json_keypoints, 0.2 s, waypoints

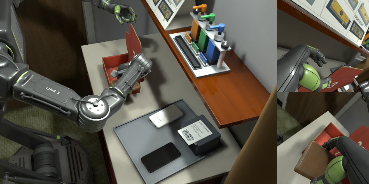R 472 -86 918, -2 2 -100, -19 98 2, 85, tips 15 -2 125, 23 98 126, 6 98 125, -10 43 56, -22 42 51. L 563 201 1042, -2 -97 -25, -100 2 1, 34, tips 15 -22 124, 23 -71 125, 6 -72 126, -10 -40 66, -22 -39 59. Base. Camera 262 -930 1781, 21 66 -72, 96 -29 1
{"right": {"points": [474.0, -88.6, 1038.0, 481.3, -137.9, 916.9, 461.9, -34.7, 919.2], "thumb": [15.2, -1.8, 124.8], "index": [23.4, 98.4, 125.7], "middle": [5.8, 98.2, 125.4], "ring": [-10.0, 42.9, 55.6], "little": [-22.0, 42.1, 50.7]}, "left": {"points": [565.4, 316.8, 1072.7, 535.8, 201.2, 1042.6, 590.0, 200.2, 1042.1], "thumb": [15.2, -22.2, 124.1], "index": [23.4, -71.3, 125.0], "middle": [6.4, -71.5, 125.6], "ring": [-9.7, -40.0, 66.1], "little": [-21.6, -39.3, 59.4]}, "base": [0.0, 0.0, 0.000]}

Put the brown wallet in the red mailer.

{"right": {"points": [476.3, -40.0, 1037.9, 480.2, -82.8, 917.1, 469.7, 6.7, 918.7], "thumb": [15.2, 21.2, 125.9], "index": [22.8, 85.9, 127.5], "middle": [5.6, 86.3, 125.4], "ring": [-10.1, 43.2, 55.5], "little": [-21.3, 41.3, 51.1]}, "left": {"points": [565.5, 316.8, 1072.9, 535.8, 201.3, 1042.7, 590.1, 200.2, 1042.2], "thumb": [15.3, -22.1, 124.1], "middle": [6.3, -72.2, 125.5], "ring": [-9.8, -40.1, 65.7], "little": [-21.1, -39.2, 58.7]}, "base": [-0.1, 0.1, 0.000]}
